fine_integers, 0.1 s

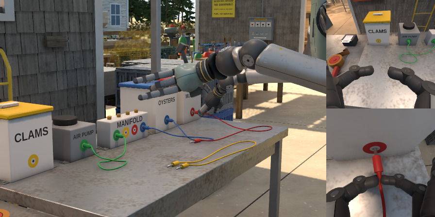R 590 -647 844, 55 -38 -75, -42 -90 15, 1, tips 0 -11 128, 23 92 138, 0 7 130, -23 92 138. L 575 386 1101, 90 -20 -39, -27 -95 -14, 22, tips 0 21 129, 23 -99 132, 0 -19 131, -23 -100 131. Base. Camera 261 1673 1286, 22 -96 -17, -98 -22 0
58982,-64686,84412,26498,-5128,9358,79,0,-1146,12824,2303,9180,13801,0,702,12997,-2303,9199,13762,57523,38627,110090,25410,-4839,17226,2156,0,2072,12879,2303,-9913,13224,0,-1854,13085,-2303,-10036,13121,0,0,0

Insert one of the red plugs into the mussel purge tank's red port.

59785,-64938,84459,26510,-5092,9400,0,0,-36,12131,2303,9199,13806,0,-1253,11646,-2303,8770,14019,57554,38626,110078,25410,-4833,17215,2153,0,2083,12908,2303,-10320,12819,0,-1909,13081,-2303,-10310,12859,18,-7,5
